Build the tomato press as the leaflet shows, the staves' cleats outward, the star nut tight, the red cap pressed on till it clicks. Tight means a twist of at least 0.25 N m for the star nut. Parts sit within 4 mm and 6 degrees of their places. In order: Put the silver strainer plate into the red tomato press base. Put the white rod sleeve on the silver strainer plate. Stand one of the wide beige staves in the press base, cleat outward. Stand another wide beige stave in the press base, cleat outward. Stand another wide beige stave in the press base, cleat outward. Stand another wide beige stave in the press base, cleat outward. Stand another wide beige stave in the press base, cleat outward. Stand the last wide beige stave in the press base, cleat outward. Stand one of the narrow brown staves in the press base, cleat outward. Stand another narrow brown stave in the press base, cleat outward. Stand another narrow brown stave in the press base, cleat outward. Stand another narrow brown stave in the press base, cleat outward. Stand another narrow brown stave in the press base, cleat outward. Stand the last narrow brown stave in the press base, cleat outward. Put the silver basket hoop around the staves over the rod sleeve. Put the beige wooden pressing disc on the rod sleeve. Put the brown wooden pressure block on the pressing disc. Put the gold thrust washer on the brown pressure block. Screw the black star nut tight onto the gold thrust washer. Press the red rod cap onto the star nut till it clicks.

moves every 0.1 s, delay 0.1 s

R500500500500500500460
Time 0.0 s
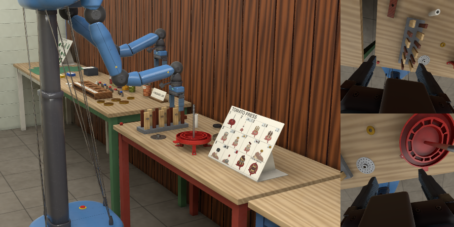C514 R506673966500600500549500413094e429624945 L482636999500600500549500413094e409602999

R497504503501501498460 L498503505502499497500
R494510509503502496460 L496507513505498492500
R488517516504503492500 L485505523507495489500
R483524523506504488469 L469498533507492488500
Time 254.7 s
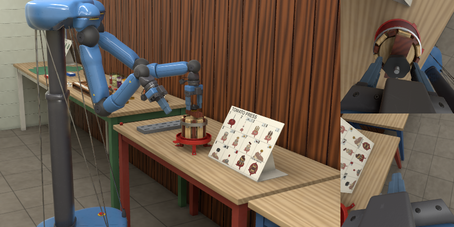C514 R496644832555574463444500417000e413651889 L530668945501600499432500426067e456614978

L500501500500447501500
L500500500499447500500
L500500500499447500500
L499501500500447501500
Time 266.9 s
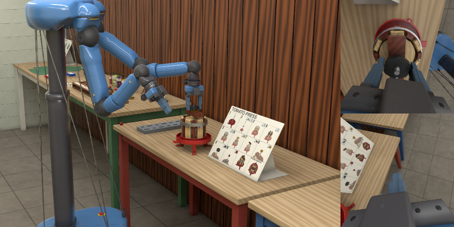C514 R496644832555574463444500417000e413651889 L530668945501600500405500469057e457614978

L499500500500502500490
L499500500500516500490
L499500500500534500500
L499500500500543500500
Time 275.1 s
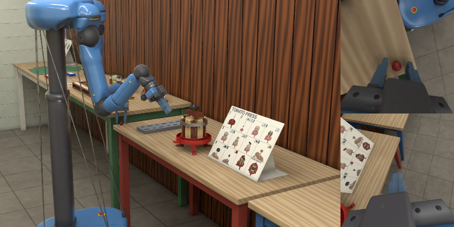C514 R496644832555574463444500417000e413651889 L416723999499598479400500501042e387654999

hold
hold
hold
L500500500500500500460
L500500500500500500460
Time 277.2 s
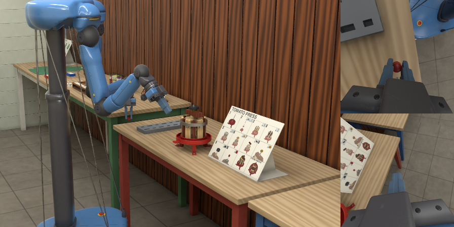C514 R496644832555574463444500417000e413651889 L435709999502597478401499486021e382654999

L542477456498489499500
L542477456498489499500
L542477455498489499500
L542476455498489499500
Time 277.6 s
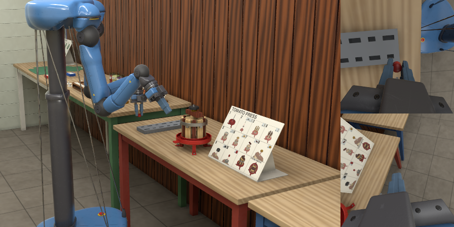C514 R496644832555574463444500417000e413651889 L453698999507597477405500470021e381654999

L542476455498489499500
L541476456498488499500
L541476456498488499500
L541476456498489499500
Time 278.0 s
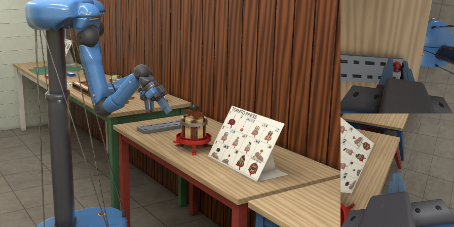C514 R496644832555574463444500417000e413651889 L471688999512597477411500454021e391654999

L541476455499489499500
L541475455499489499500
L541475456499489500500
L542475456500489500500
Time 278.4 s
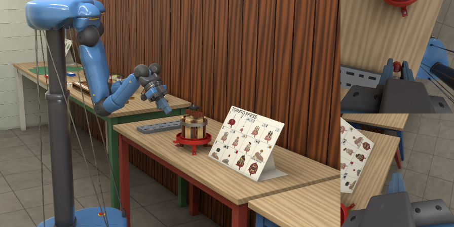C514 R496644832555574463444500417000e413651889 L488677992516596478420500440021e408652999

L541476456500489500500
L540476457500489500500
L540476457500489500500
L540477456501490501500
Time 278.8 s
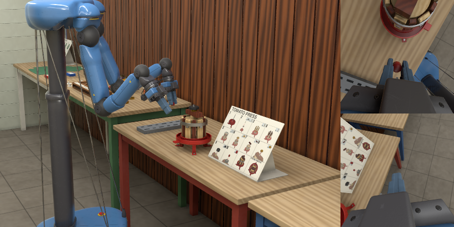C514 R496644832555574463444500417000e413651889 L506666972519597482431500427021e428644998

L539478457501490501500
L538479459501490501500
L533484464501492502500
L527489470501493502500
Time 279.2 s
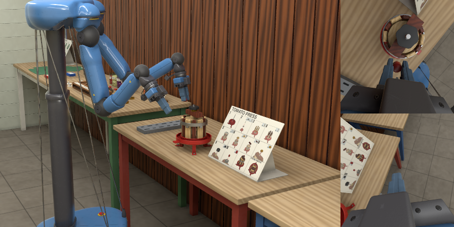C514 R496644832555574463444500417000e413651889 L522657953518597487443499418021e445630986

L520495478501495501500
L513500486501497501500
L506502494
hold
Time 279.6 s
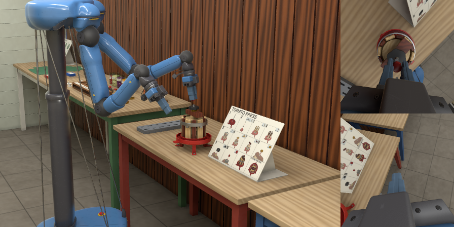C514 R496644832555574463444500417000e413651889 L530655944517598490449500414021e451622981

hold
hold
hold
hold
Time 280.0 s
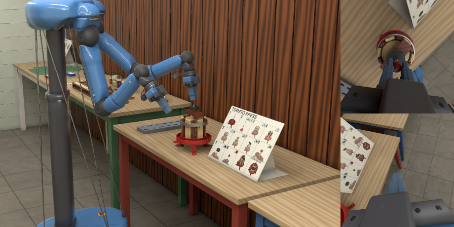C514 R496644832555574463444500417000e413651889 L530655944517598489449500414021e451622981

L500502500
L500504500
L500505501
L500506501
L500506500
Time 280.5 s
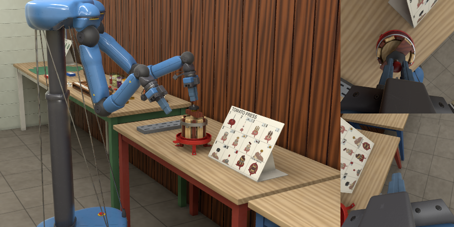C514 R496644832555574463444500417000e413651889 L530656944517598490449500414021e451623981

L500506500
L500506500
L499506501
L499506500
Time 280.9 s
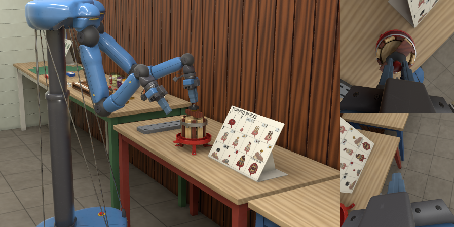C514 R496644832555574463444500417000e413651889 L530659944517598490449500414021e450623981

L500505500
L500506500
L500508500
L500501500
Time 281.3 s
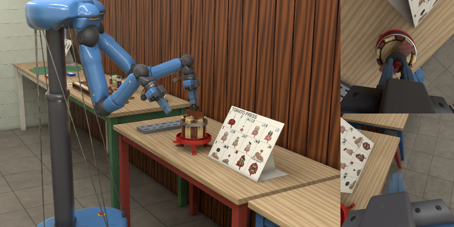C514 R496644832556574463444500417000e413651889 L530660944517598489449500414021e450624982

hold
hold
hold
hold
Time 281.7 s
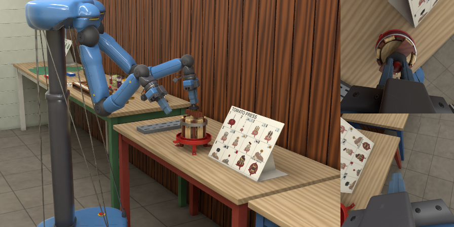C514 R496644832555575463444500417000e413651889 L531660944517598490449500414021e450623981

hold
hold
L499503501
L499504501
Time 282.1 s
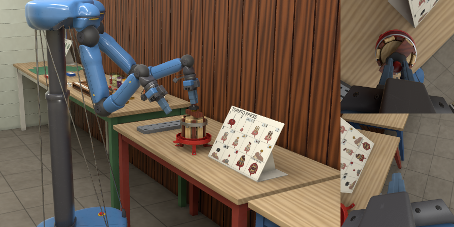C514 R496644832555574463444500417000e413651889 L531660944517598489449500414021e450624982

L499505500
L499505500
hold
hold
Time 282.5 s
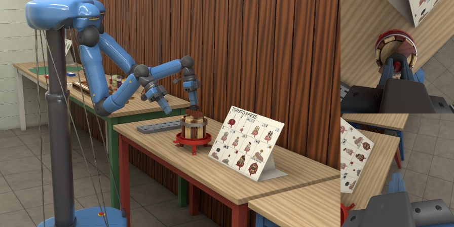C514 R496644832555574463444500417000e413651889 L531662944517598489449500414021e450624982

L499505501
L499508501
L499511501
L499514501
L499515501
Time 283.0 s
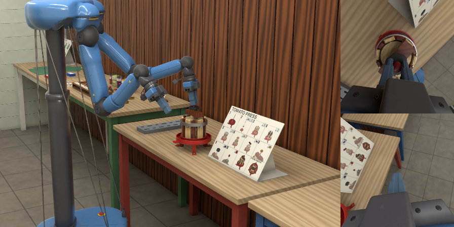C514 R496644832556574463444500417000e413651889 L531662944518598489449500414021e449624982

hold
hold
L498510501
L498506501
L498502501
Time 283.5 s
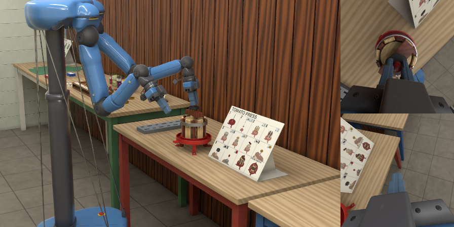C514 R496644832556574463444500417000e413651889 L531662944518598489449500414021e449624982

L498498501
hold
hold
L498499501500500500500
hold
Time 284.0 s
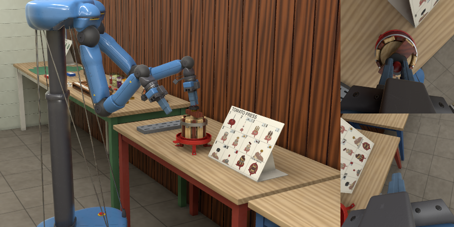C514 R496644832555575463444500417000e413651889 L531662944517598489449500414021e449624982

hold
hold
L498499501500500500510
hold
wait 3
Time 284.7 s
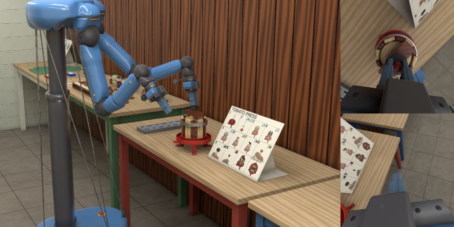C514 R496644832555575463444500417000e413651889 L531662944517598489449500414030e449624982

L499500500
R500500500500500500540 L500500500
R500501500500500500540 L501491500500500501500
R500501500500500500540 L501480500500500501540
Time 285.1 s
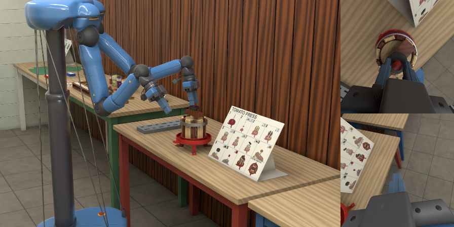C514 R496644832556574463444500417000e413651889 L530660945517598489449499414031e450624982

R500501500500500500540 L501469498499501498540
R500500500500500500540 L502462496497501494540
R499500500500500500540 L504460495495502491535
R499500500500500500540 L506463493493503488500
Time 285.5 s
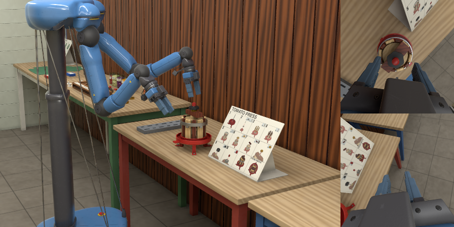C514 R496644832555575463444500417049e413651889 L532644943524596484447500415088e451622981

R500500500500500500540 L506471494494502489500
R500500500500500500530 L505481496496502493500
L503491497497501496500
R500501500 L501498499
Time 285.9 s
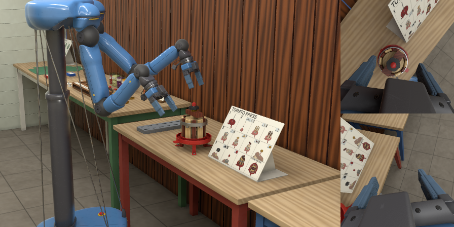C514 R496644832555575463444500417094e413651889 L534635941535591477445500417094e450623982

L500500500500500500500
hold
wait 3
R499501501
hold
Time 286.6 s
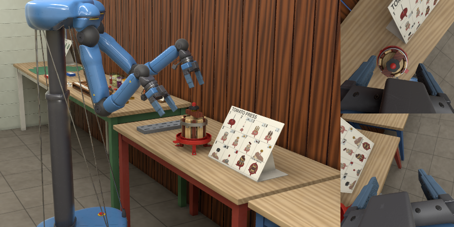C514 R496644832555575463444500417094e413651889 L534635941535591477445500417094e450623982

hold
hold
hold
hold
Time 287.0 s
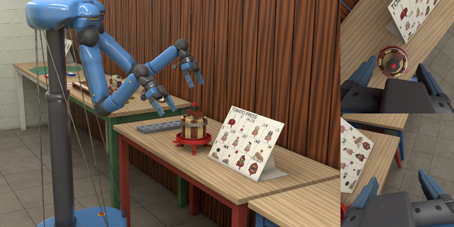C514 R496644832555575463444500417094e413651889 L534635941535591477445500417094e450623982

hold
hold
hold
hold
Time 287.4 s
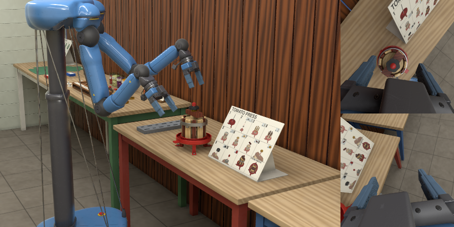C514 R496644832555575463444500417094e413651889 L534635941535591477445500417094e450623982

done
